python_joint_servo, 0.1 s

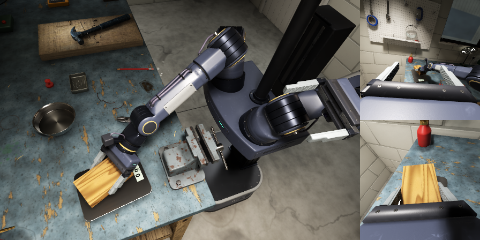R joints -57 77 -48 65 54 17 157, 663 184 87, 69 31 -66, 40 -92 0, 90. L joints 4 -71 -16 129 20 46 134, 218 314 410, 98 -17 -9, -16 -98 10, 110. Torso joints 510. Camera 586 495 772, -26 -53 -81, -94 34 8
right.servo_j([-0.998, 1.343, -0.838, 1.130, 0.934, 0.289, 2.743])
right.gripper.move(0.090)
left.servo_j([0.073, -1.238, -0.276, 2.252, 0.350, 0.795, 2.336])
left.gripper.move(0.110)
torso.move(0.510)

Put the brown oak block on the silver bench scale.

right.servo_j([-0.987, 1.390, -0.851, 1.104, 0.944, 0.272, 2.775])
right.gripper.move(0.080)
left.servo_j([0.073, -1.239, -0.275, 2.253, 0.351, 0.795, 2.336])
